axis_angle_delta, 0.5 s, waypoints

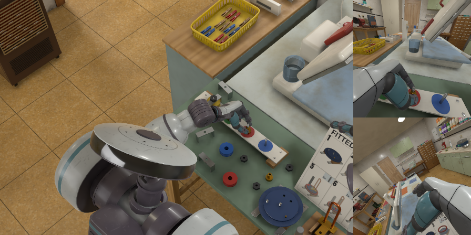R 618 -284 1386, 43 77 -47, 87 -50 -2, 119, tips 21 -14 152, 30 130 154, 6 130 155. L 693 139 865, 20 -55 -81, -93 -36 1, 9, tips 21 -36 153, 24 -76 155, 9 -55 80. Camera -258 -520 2547, 39 44 -81, 68 -73 -6

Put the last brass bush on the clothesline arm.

right position: -0.1 0.0 0.0; rotation: -0.54 0.31 -0.78 0.2; thumb: 0.0 0.0 0.0
left position: -2.0 -1.4 4.6; rotation: -0.27 0.96 0.01 0.5; gripper: 2.1; thumb: 0.0 0.7 0.0; index: -0.2 -1.0 0.0; middle: 0.0 0.1 1.0
